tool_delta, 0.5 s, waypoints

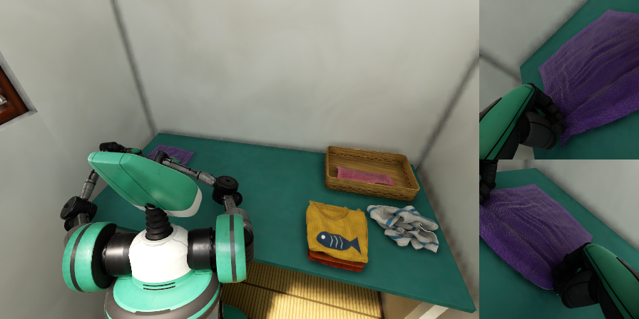R -395 835 940, -9 99 4, 15 -3 99, 0, tips 16 48 120, 21 61 125, 4 59 124, -12 56 121, -28 58 109. L -589 835 1025, 1 100 4, -37 4 -93, 0, tips 16 -45 121, 16 -60 125, 4 -58 125, -13 -53 122, -28 -55 109. Base. Camera 1651, -2 62 78, 100 4 0

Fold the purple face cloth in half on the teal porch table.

R500500505501500500500t505527484i499476490m501488496r500498500l500498500 L498501506499500500500t505470482i503526489m501512495r500502500l500502500 B500500500
